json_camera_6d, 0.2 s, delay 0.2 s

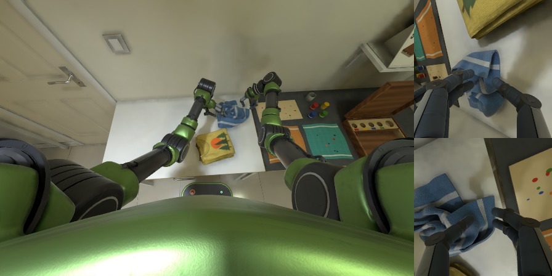R 277 -221 943, 0 40 92, 98 17 -8, 31, tips 0 -24 145, 12 23 146, -12 23 146. L 69 -151 890, 57 44 70, -80 8 60, 30, tips 0 24 145, 12 -23 147, -12 -23 147. Base. Head 0 66. Camera 1625, 0 -40 -92
{"right": {"position": [0.277, -0.221, 0.943], "rotation": [0.185, -0.900, 0.395, 0.983, 0.169, -0.076], "gripper": 0.031, "thumb": [0.000, -0.024, 0.145], "index": [0.012, 0.023, 0.146], "middle": [-0.012, 0.023, 0.146]}, "left": {"position": [0.069, -0.151, 0.890], "rotation": [-0.201, 0.896, -0.395, -0.799, 0.083, 0.595], "gripper": 0.030, "thumb": [0.000, 0.024, 0.145], "index": [0.012, -0.023, 0.147], "middle": [-0.012, -0.023, 0.147]}, "base": [0.000, 0.000, 0.000], "head": [-0.001, 1.152]}

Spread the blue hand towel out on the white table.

{"right": {"position": [0.276, -0.220, 0.947], "rotation": [0.185, -0.900, 0.394, 0.983, 0.169, -0.076], "gripper": 0.031, "thumb": [0.000, -0.025, 0.145], "index": [0.012, 0.024, 0.146], "middle": [-0.012, 0.023, 0.147]}, "left": {"position": [0.071, -0.148, 0.896], "rotation": [-0.202, 0.895, -0.397, -0.799, 0.084, 0.595], "gripper": 0.031, "thumb": [0.000, 0.025, 0.145], "index": [0.012, -0.023, 0.147], "middle": [-0.012, -0.023, 0.147]}, "base": [0.000, 0.000, 0.000], "head": [-0.001, 1.152]}
